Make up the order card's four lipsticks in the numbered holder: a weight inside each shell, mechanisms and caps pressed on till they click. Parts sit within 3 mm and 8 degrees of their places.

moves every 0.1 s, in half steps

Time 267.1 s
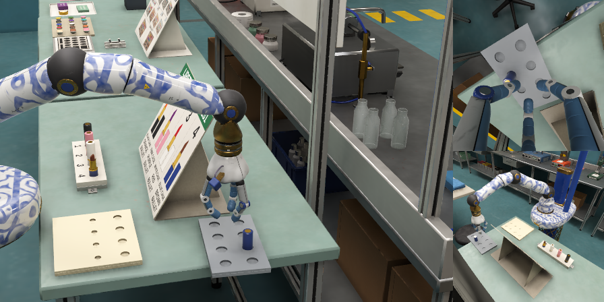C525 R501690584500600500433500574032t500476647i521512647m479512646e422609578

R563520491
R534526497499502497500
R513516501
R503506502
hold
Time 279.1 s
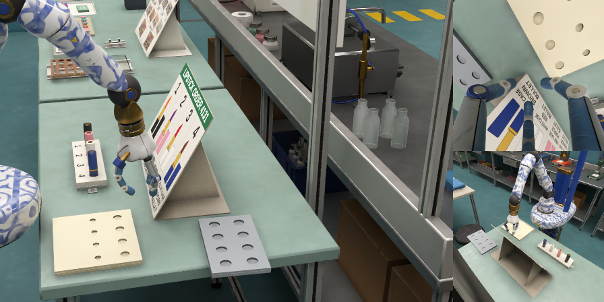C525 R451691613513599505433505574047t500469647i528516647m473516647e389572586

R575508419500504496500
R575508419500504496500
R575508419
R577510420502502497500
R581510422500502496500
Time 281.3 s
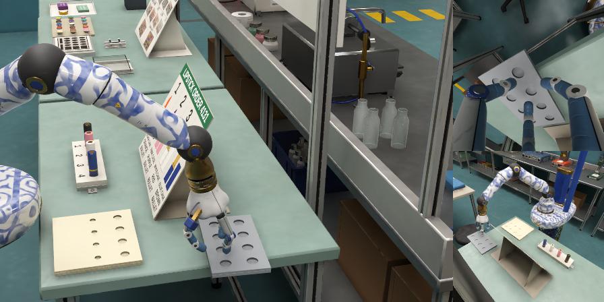C525 R492703573518598506437506577047t500469647i528516647m473516647e411601563

R500532500
R500524500
R498512499
R498504499
hold
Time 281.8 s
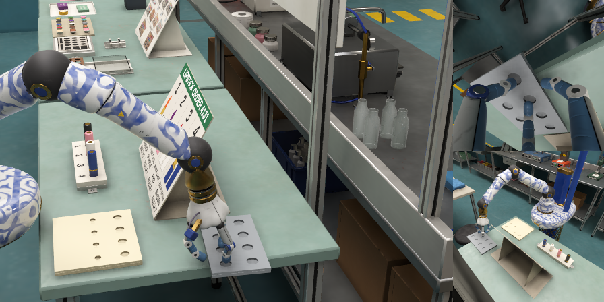C525 R492709572518598507437506577047t500469647i528516647m473516647e413603562

hold
R500502500
R500506500
R500508500
R500508500
R500508500
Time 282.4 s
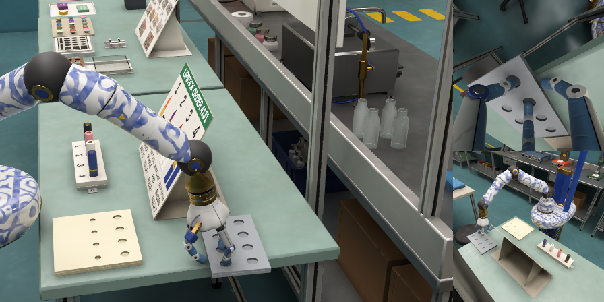C525 R492711572518598506437507577047t500469647i528516647m473516647e413604562

R500508500
R500500500t500499500
hold
hold
Rt500499500
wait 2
Rt500502500i497499500m503499500
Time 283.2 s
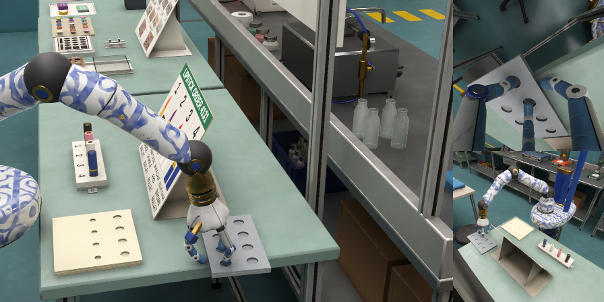C525 R492711572518598506437507577047t500468646i527516647m473516647e414604562

Rt500508500i496498500m504497500
Rt500510500i496498500m504497500
Rt500505500i496497500m504497500
Rt500504500i495497500m505498500
Rt500503499i496498499m503498499
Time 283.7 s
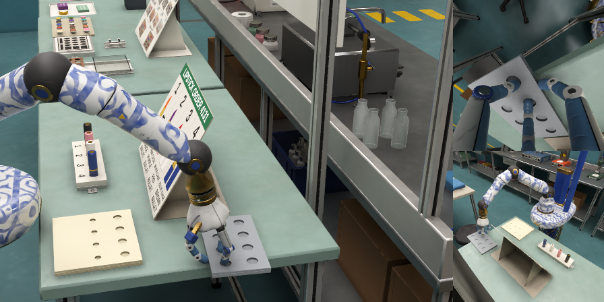C525 R492711572518598506437507577035t500475647i523514647m479512647e413604562

Rt500508497i491495496m508496496
Rt500512495i485492493m512493494
Ri485491493m512493494
hold
hold
R511500502500502500500i487493494
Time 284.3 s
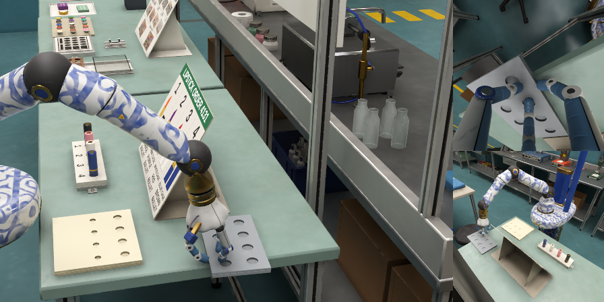C525 R492711572518598506437507577027t500482644i521512646m483511645e413604562

R520500505500504500500
R534500509502506501500
R541500513502506501500
R546502513502508501500
R546502513503508499500
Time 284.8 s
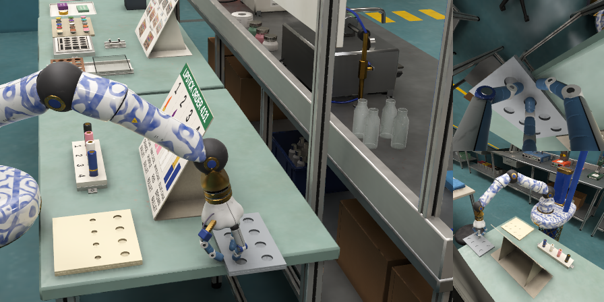C525 R501711575517598506441505580026t500482644i523509646m484513645e418610565

R547502511501508498500
R548502512500508500500
R548502512500506500500
R548502512502504501500
R547502511501504498500
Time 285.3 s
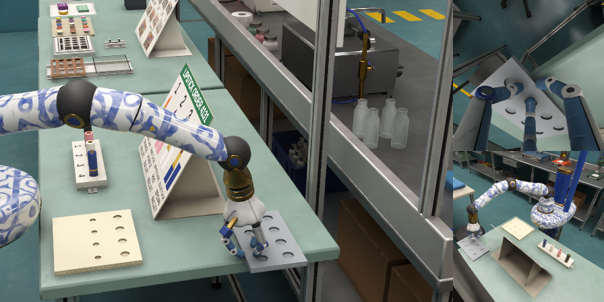C525 R512711577518598506444504583026t500482644i523509646m485513645e424621571

R545502515501504498500
R542502520500502500500
R536502526500498500500
R523504528
R511504525498496499500
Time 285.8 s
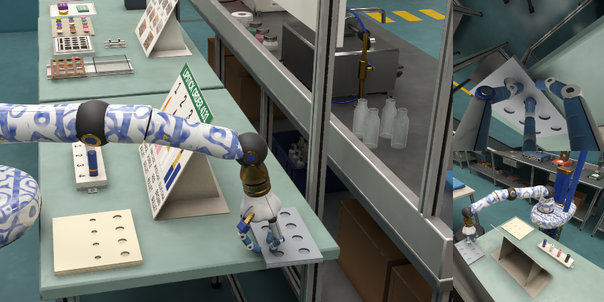C525 R521710583518598506444505583025t500482644i522509646m484512645e429635580

R504504516
hold
R500502504502500501500
hold
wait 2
R499504513500498500500
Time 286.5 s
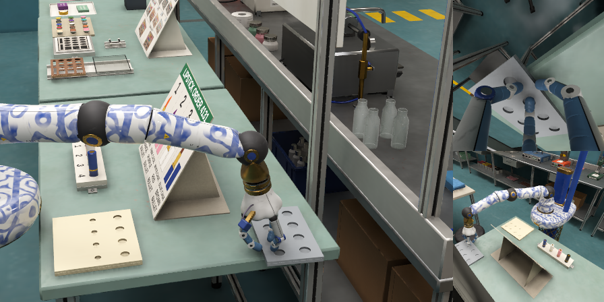C525 R521710584518598506444506582025t500481644i521509646m484512645e430636582

R497504524500494500500
R494502538500492500500
R491502546500490500500
R490502552500490500500
R490502552499490502500
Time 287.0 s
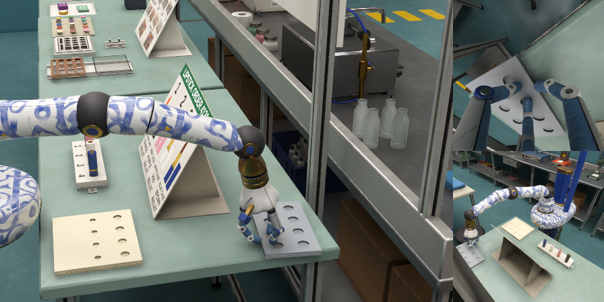C525 R521710592519598506439507579025t500479645i518509645m482509645e429631584

R490502552499490502500
R490502552500492500500
R491502550500492500500
R490502552502490501500
R490502552502490501500
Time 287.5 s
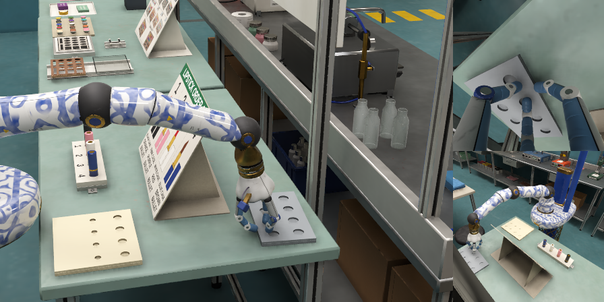C525 R519710605519598506434508575024t500479645i516509644m481508645e429628589

R490502548500492500500
R492502542499494502500
R493502531499494502500
R496502519
hold
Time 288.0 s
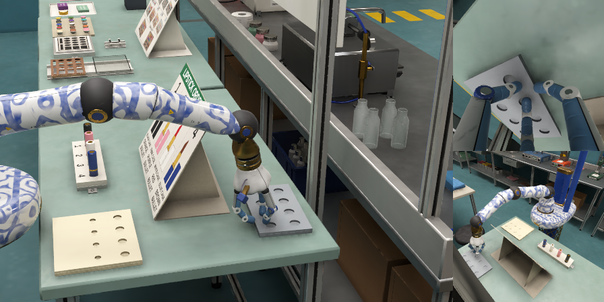C525 R518710613518598506431509572024t500479645i516509644m480507645e429628593

hold
R500500500500500500500
hold
hold
hold
R500500500500500500500
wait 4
R499500502t500505498i495497498m509498496
R498500503500498500500t500497500i504502501m501503499
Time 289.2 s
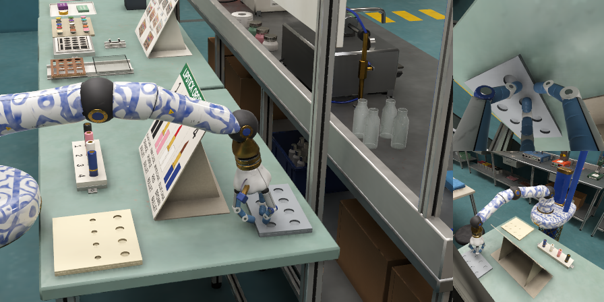C525 R518710613518598506432509572024t500479645i516509644m480508645e429627593

R498500503502496501500t500488501i512507502m492508501
Rt500485502i514508503m489510502
Rt500486501i512507502m488511502
Rt500494501m493506501
Rt500499500m498502500
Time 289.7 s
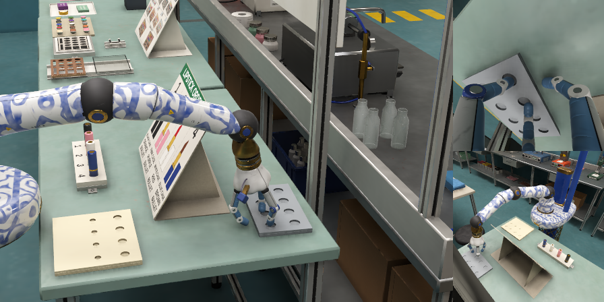C525 R517710614518598507430508571055t500464647i530517647m469518647e429628593

Ri501500500
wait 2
R498496499
R498494499
R499482497
R500466493
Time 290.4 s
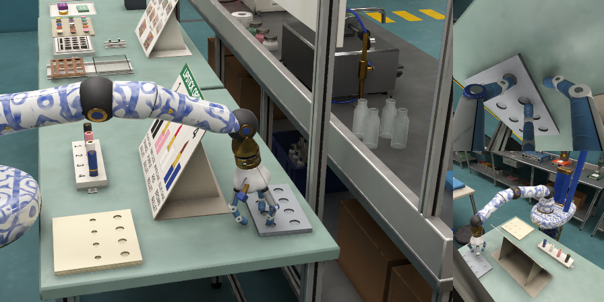C525 R517709614518598507430508571056t500464647i531518647m469518647e429626593

R488448477
R471436455
R451432441498500503500
R436434439498500508500
R426438445496500511500
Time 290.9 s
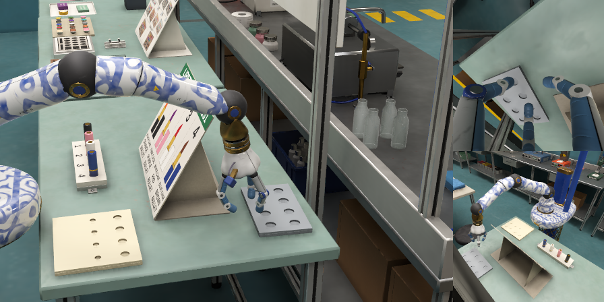C525 R508694603517598506430508571056t500464647i531518647m469518647e422608583

R420442446496500514500
R414446449495500516500
R410448452495500516500
R413452455495498513500
R418458458496498514500
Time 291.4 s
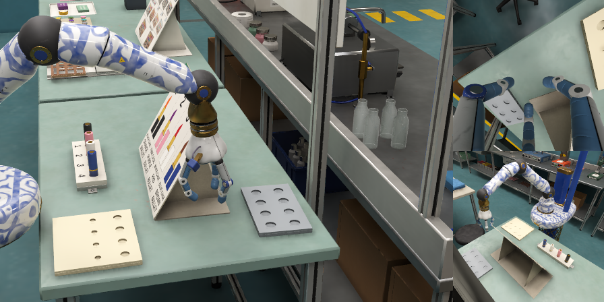C525 R488681591507600502430504571056t500464647i531518647m469518647e407589576

R433466468497500512500
R452476479498500508500
R472486488499500506500
hold
hold
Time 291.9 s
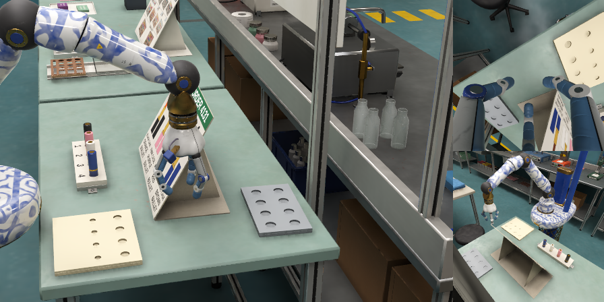C525 R475675584501600500430500571056t500464647i531518647m469518647e400582574

R500500500
hold
hold
hold
hold
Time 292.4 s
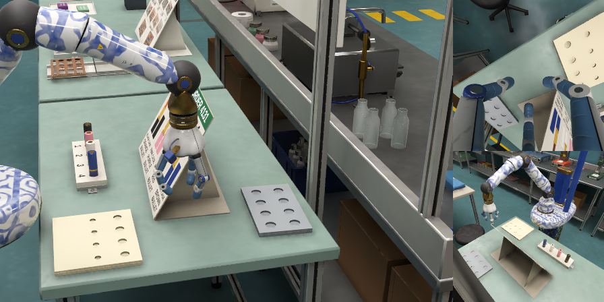C525 R475675584500600500430500571056t500464647i531518647m469518647e400582574

hold
hold
hold
hold
hold
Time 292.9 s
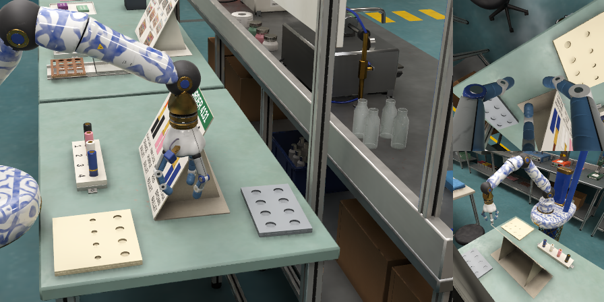C525 R475675584500600500430500571056t500464647i531518647m469518647e400582574

done
